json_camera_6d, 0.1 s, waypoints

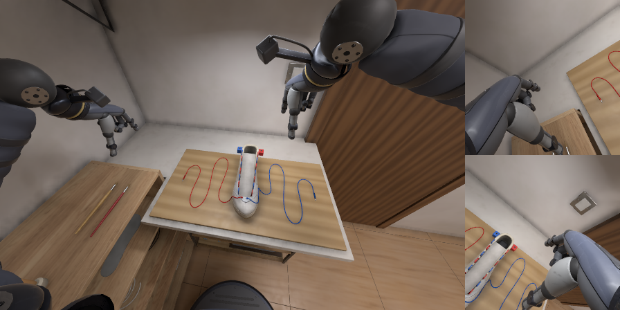R 143 -90 403, 0 71 70, 8 -70 71, 72, tips 15 -12 123, 16 105 124, 6 44 74, -10 40 67, -22 39 60. L -321 -49 465, 0 71 70, -8 70 -71, 72, tips 15 12 123, 15 -105 124, 6 -44 75, -10 -40 66, -21 -39 60. Base. Camera 1413, 0 -71 -70
{"right": {"position": [0.143, -0.090, 0.403], "rotation": [-0.997, -0.057, 0.057, 0.081, -0.698, 0.711], "gripper": 0.072, "thumb": [0.015, -0.012, 0.123], "index": [0.016, 0.105, 0.124], "middle": [0.006, 0.044, 0.074], "ring": [-0.010, 0.040, 0.067], "little": [-0.022, 0.039, 0.060]}, "left": {"position": [-0.321, -0.049, 0.465], "rotation": [0.997, 0.056, -0.057, -0.080, 0.698, -0.712], "gripper": 0.072, "thumb": [0.015, 0.012, 0.123], "index": [0.015, -0.105, 0.124], "middle": [0.006, -0.044, 0.075], "ring": [-0.010, -0.040, 0.066], "little": [-0.021, -0.039, 0.060]}, "base": [0.000, 0.000, 0.000]}

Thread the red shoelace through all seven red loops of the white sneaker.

{"right": {"position": [0.141, -0.090, 0.403], "rotation": [-0.997, -0.057, 0.059, 0.081, -0.699, 0.710], "gripper": 0.071, "thumb": [0.015, -0.012, 0.123], "index": [0.016, 0.106, 0.124], "middle": [0.006, 0.044, 0.074], "ring": [-0.010, 0.040, 0.067], "little": [-0.021, 0.039, 0.060]}, "left": {"position": [-0.323, -0.048, 0.464], "rotation": [0.997, 0.055, -0.058, -0.080, 0.699, -0.711], "gripper": 0.072, "thumb": [0.015, 0.012, 0.123], "index": [0.016, -0.106, 0.124], "middle": [0.007, -0.043, 0.075], "ring": [-0.010, -0.040, 0.066], "little": [-0.021, -0.039, 0.060]}, "base": [0.000, 0.000, -0.079]}
